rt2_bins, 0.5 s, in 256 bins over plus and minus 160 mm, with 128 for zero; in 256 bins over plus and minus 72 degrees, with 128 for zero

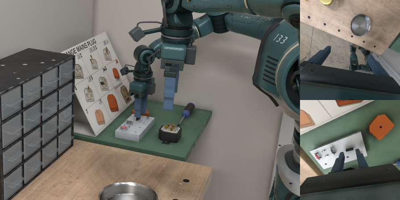R 502 -354 56, 0 0 -100, -31 -95 0, 34. L 364 262 341, 0 0 -100, 0 -100 0, 110. Base. Camera 304 1292 694, 10 -94 -34, -99 -13 7

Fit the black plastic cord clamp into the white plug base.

0 129 127 118 128 128 127 176 128 128 128 128 128 128 0 128 128 128
